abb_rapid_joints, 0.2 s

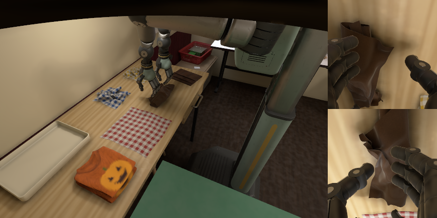R joints 96 13 -119 94 -62 3 -7, 508 -49 866, 1 0 -100, -100 4 -1, 23, tips 0 -21 145, 23 20 147, 0 20 147, -23 20 147. L joints 100 15 -127 92 -55 8 -16, 537 93 861, 1 0 -100, 100 -4 1, 64, tips 0 42 145, 23 -40 147, 0 -40 147, -23 -40 147. Torso joints 770. Base. Camera 92 842 1446, 32 -70 -64, -91 -42 1
T_ROB_R: MoveAbsJ [96.2,12.7,-118.8,93.9,-62.4,3.3,-7.2], vmax, fine, tool0;
T_ROB_R: g_MoveTo 22.9;
T_ROB_R: Set_thumb [0.0,-20.8,144.8];
T_ROB_R: Set_index [23.0,19.9,146.7];
T_ROB_R: Set_middle [0.0,19.8,146.6];
T_ROB_R: Set_ring [-23.0,19.7,146.6];
T_ROB_L: MoveAbsJ [100.0,15.0,-126.8,91.6,-55.4,8.1,-16.1], vmax, fine, tool0;
T_ROB_L: g_MoveTo 64.1;
T_ROB_L: Set_thumb [0.0,41.5,145.0];
T_ROB_L: Set_index [23.0,-40.2,146.5];
T_ROB_L: Set_middle [0.0,-40.3,146.7];
T_ROB_L: Set_ring [-23.0,-40.2,146.8];
Set_torso [769.5];
Set_base [0.0,0.0,0.0];

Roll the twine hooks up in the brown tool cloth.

T_ROB_R: MoveAbsJ [96.3,12.6,-119.1,91.8,-62.2,4.3,-9.1], vmax, fine, tool0;
T_ROB_R: g_MoveTo 26.9;
T_ROB_R: Set_thumb [0.0,-24.4,144.8];
T_ROB_R: Set_index [23.0,22.4,146.7];
T_ROB_R: Set_middle [0.0,22.4,146.6];
T_ROB_R: Set_ring [-23.0,22.4,146.6];
T_ROB_L: MoveAbsJ [99.5,14.0,-126.7,90.2,-55.4,8.4,-16.3], vmax, fine, tool0;
T_ROB_L: g_MoveTo 59.5;
T_ROB_L: Set_thumb [0.0,39.5,144.9];
T_ROB_L: Set_index [23.0,-38.3,146.5];
T_ROB_L: Set_middle [0.0,-38.4,146.7];
T_ROB_L: Set_ring [-23.0,-38.3,146.8];
